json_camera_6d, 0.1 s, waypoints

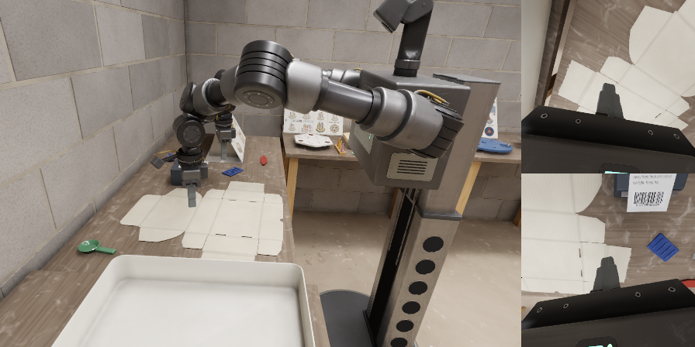R -146 -68 1201, -4 91 41, -23 -40 88, 0. L -192 81 853, -5 91 41, -24 -41 88, 0. Base. Camera 581, 5 -91 -41
{"right": {"position": [-0.146, -0.068, 1.201], "rotation": [-0.971, 0.057, -0.231, -0.234, -0.405, 0.884], "gripper": 0.000}, "left": {"position": [-0.192, 0.081, 0.853], "rotation": [-0.969, 0.056, -0.243, -0.244, -0.408, 0.880], "gripper": 0.000}, "base": [0.000, 0.000, 0.000]}

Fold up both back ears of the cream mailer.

{"right": {"position": [-0.159, -0.060, 1.206], "rotation": [-0.997, -0.022, -0.070, -0.054, -0.413, 0.909], "gripper": 0.000}, "left": {"position": [-0.196, 0.089, 0.854], "rotation": [-0.997, -0.020, -0.075, -0.060, -0.407, 0.911], "gripper": 0.000}, "base": [0.000, 0.000, -0.001]}
